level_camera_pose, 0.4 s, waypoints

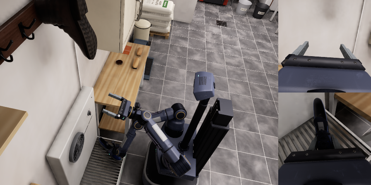R -111 1860 1026, -51 67 54, 73 0 69, 42. L -87 925 783, -93 -32 17, 18 0 98, 110. Camera 2073, 7 73 69, 100 -9 0
R472965507449567554573500569042 L478731446407468517518500598110

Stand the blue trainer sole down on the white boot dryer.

R472965507449567554572498569034
